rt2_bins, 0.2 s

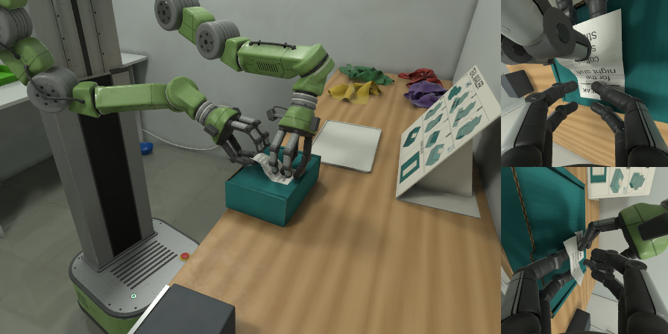R 557 57 922, 90 15 -40, 40 7 91, 30, tips 19 -28 145, 18 18 144, -18 18 144, -18 -23 145. L 638 57 898, 9 -49 -87, 6 87 -48, 19, tips 19 17 146, 18 -18 146, -18 -18 146, -18 18 147. Base. Camera 990 -545 1317, -52 68 -51, 79 61 2

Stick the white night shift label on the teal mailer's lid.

0 128 128 128 128 128 128 255 128 130 127 128 126 127 128 125 127 128 130 127 128 128 128 128 128 128 196 128 128 128 128 128 128 128 128 128 128 128 128 128 128 128
